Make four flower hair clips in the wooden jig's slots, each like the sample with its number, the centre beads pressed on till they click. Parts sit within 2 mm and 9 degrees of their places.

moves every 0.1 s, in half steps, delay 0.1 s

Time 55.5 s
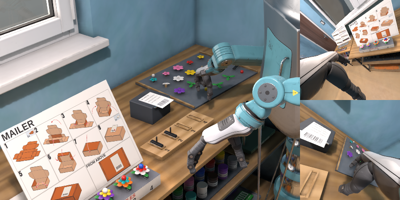C529 R545724659500600500461500592043t515507625i515587626m506544574e624684666 L534672471500600500600500502096t515512623i521394624m504394625e625610444

R547504603503526499500e551464529
R544504604503526499500e543466521
R541504604500526500500e537470520
R539504607500526500500e529474517
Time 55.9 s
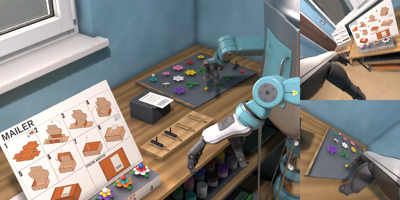C529 R556725683500600499481501598043t515507625i515587626m506544574e634676671 L534672471500600500600500502096t515512623i521394624m504394625e625610444

R536504608502526501500e521476516
R534504609503526499500e511482517
R532504608501526498500e502486518
R529504608500526500500e495490518
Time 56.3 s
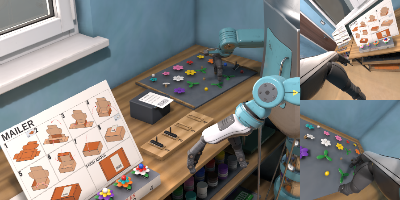C529 R563726706500600500500500600043t515507625i515587626m506544574e637672675 L534672471500600500600500502096t515512623i521394624m504394625e625610444

R526504609502526501500e488492521
R525504610503524499500e482494524
R523504606501520498500e478494529
R521506603500516500500e478490529
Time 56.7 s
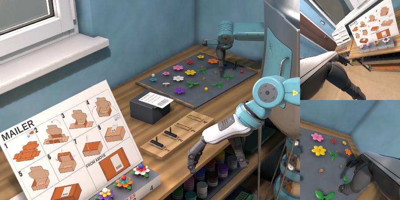C529 R569727729500600499517501599043t515507625i515587626m506544574e633671680 L534672471500600500600500502096t515512623i521394624m504394625e625610444

R517514583502510501500e482492524
R512520554
R507520526
R501510510
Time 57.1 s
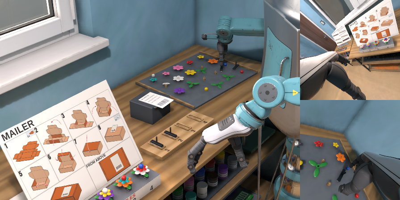C529 R571730742500600500522500598043t515507625i515587626m506544574e630670684 L534672471500600500600500502096t515512623i521394624m504394625e625610444

hold
hold
hold
R501502498
R501506498
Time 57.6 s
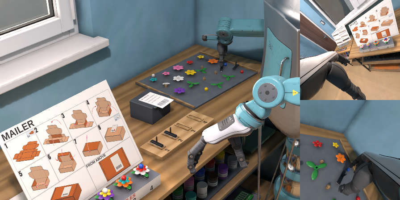C529 R571731742500600500521500598043t515507625i515587626m506544574e630670683 L534672471500600499600500502096t515512623i521394624m504394625e625610444

R500510500
R499512502
R500512500
R500510500
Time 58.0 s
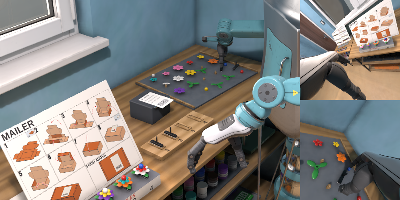C529 R571733742500600500521500598043t515507625i515587626m506544574e630671683 L534672471500600499600500502096t515512623i521394624m504394625e625610444

R500510500
R500512500
R500512500
R498510499
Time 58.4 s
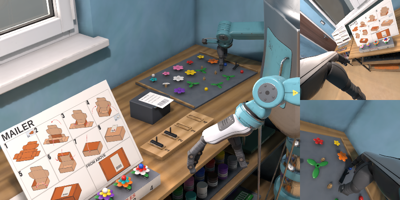C529 R571735742500600500521500598043t515507625i515587626m506544574e629671683 L534672471500600499600500502096t515512623i521394624m504394625e625610444

R498510499
R500512500
R502512501
R500510500
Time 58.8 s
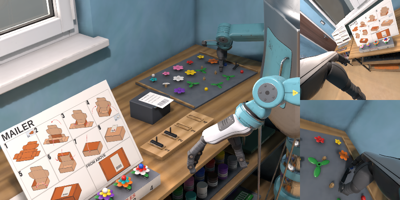C529 R571738742500600500522500598043t515507625i515587626m506544574e628672682 L534672471500600500600500502096t515512623i521394624m504394625e625610444

R500508500
R500504500
hold
hold
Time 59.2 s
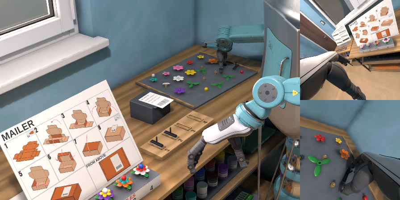C529 R571739742500600500521500598043t515507625i515586626m506544574e628673682 L534672471500600499600500502096t515512623i521394624m504394625e625610444

Rt500504500i500496500
hold
Ri500496500
Rt500503500i500496500
Rt500503500i500496500
Rt500503500i500495500
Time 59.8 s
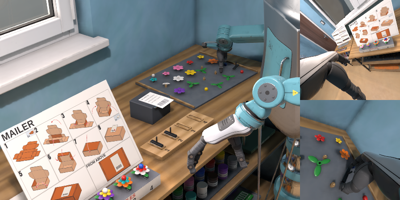C529 R571739742500600500521500598035t515512625i515581626m506544574e628673682 L534672471500600499600500502096t515512623i521394624m504394625e625610444

Rt500503500i500495500
Rt500504500i500495500
Rt501503500i501497500
Rt501506499i501495499m500500497
hold
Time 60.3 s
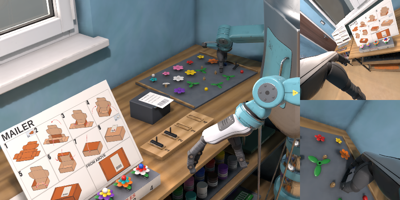C529 R571739742500600500521500598032t515514625i515577626m506544574e628673682 L534672471500600499600500502096t515512623i521394624m504394625e625610444

Rt500507499i500493499m500500497
Rm500500497
Rm500500497
Rm500500497
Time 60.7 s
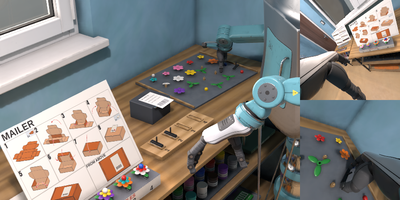C529 R571739742500600500521500598031t515514624i515577625m506544569e628673682 L534672471500600499600500502096t515512623i521394624m504394625e625610444

R500498500
R499482497m500500497
R496466488
R487464455500494500500
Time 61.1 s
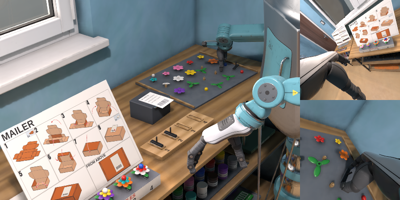C529 R571735741499600500522500598031t515514624i515577625m506544566e629672682 L534672471500600499600500502096t515512623i521394624m504394625e625610444

R477472422500488500500e520500484
R470480401500482500500e522502481
R467486394498476499500e520502480
R466490391498470499500e516504479
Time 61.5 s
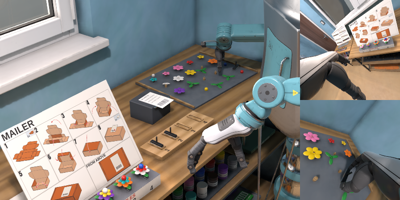C529 R564730720500600500506500600031t515514624i515577625m506544565e634672678 L534672471500600499600500502096t515512623i521394624m504394625e625610444

R464488392500468500500e511504483
R464490392500470500500e504508486
R464490392498470499500e496510488
R462490394498470499500e489514491
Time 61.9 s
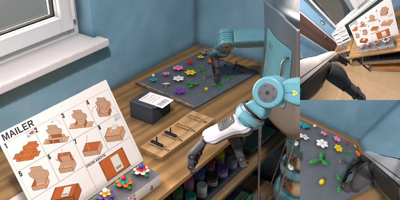C529 R557728697500600501484499599031t515514624i515577625m506544565e635674675 L534672471500600499600500502096t515512623i521394624m504394625e625610444

R460488394497470501500e482516491
R459488396497470501500e475522491
R457488395500468500500e467524488
R457490395500468500500e459528485
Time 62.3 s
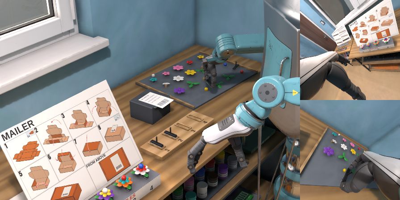C529 R548725675500600501462499593031t515514624i515577625m506544565e629678672 L534672471500600499600500502096t515512623i521394624m504394625e625610444

R456490396498470499500e452530482
R453490397498470499500e447532479
R451488396498470499500e443532474
R453490397497470501500e440532467
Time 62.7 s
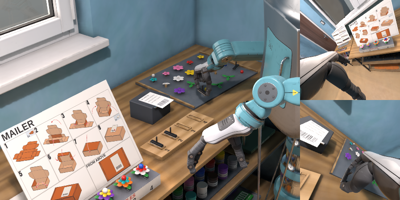C529 R540723655500600501445499584031t515514624i515577625m506544565e618685668 L534672471500600499600500502096t515512623i521394624m504394625e625610444

R452492399497470501500e439530462
R449496399500470500500e438526459
R449504399500470500500e439522455
R454524410498476499500e450516455
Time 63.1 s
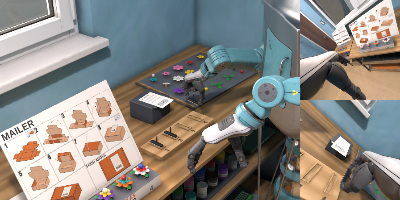C529 R529723634500600501428499570031t515514624i515577625m506544565e605691659 L534672471500600499600500502096t515512623i521394624m504394625e625610444

R463542425497484501500e464512460
R478546454497492501500
R491542482
R498524496
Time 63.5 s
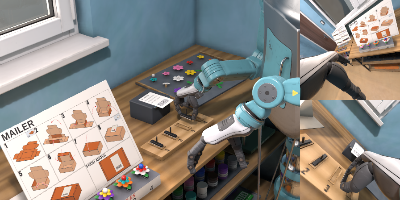C529 R524732623500600500423500564031t515514624i515577625m506544565e600692653 L534672471500600499600500502096t515512623i521394624m504394625e625610444

R500510500
hold
hold
hold
R498498499
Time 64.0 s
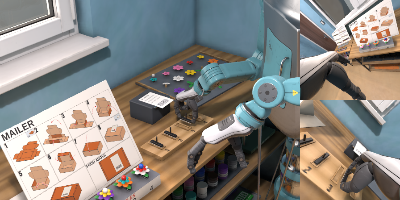C529 R524732623500600500423500564031t515514624i515577625m506544565e601692653 L534672471500600499600500502096t515512623i521394624m504394625e625610444

R496500495
R492500490
R492500490500498500500
R492500490
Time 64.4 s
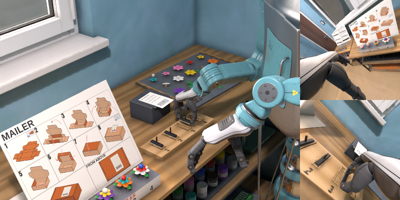C529 R523732622500600500423500564031t515514624i515577625m506544565e599693651 L534672471500600499600500502096t515512623i521394624m504394625e625610444

R492502490
R493504493
R494506494
R496506495
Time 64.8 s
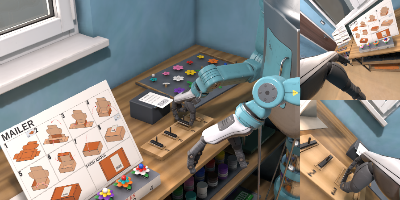C529 R521733620500600500423500564031t515514624i515577625m506544565e598693650 L534672471500600499600500502096t515512623i521394624m504394625e625610444

R498508496
R498510499
R500510500e494498508
R500508500e491498513
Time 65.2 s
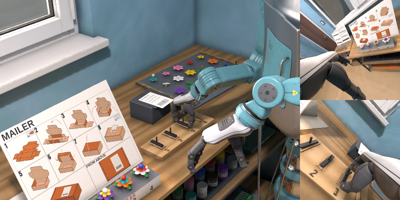C529 R521735619500600500423500564031t515514624i515577625m506544565e597693650 L534672471500600499600500502096t515512623i521394624m504394625e625610444

hold
R500502500
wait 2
Rt500504500i501495500
Rt500501500i500499500
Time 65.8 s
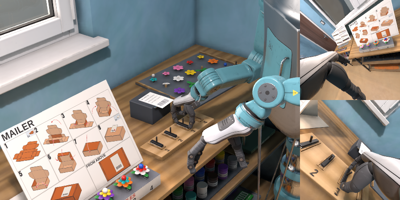C529 R521736619500600500423500564031t515514624i515577625m506544565e597693651 L534672471500600500600500502096t515512623i521394624m504394625e625610444

Rt500499500i500501500
Rt500499500i500501500
Rt500498500i500502500
Rt500497500i500503500
